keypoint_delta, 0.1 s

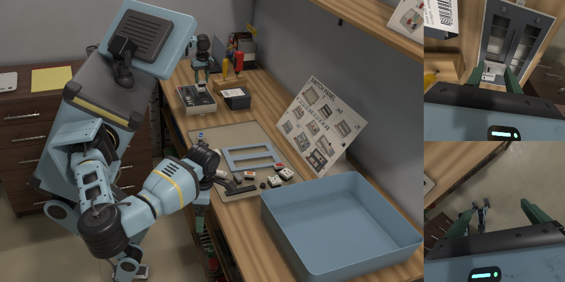R -1 833 775, 0 100 0, -4 0 -100, 110. L -19 899 1780, 0 100 1, -95 0 -31, 44. Base. Camera 1027, 2 59 81, 100 -4 0

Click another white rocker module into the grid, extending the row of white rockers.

R500500500 L501519502509500506490500499 B500500500
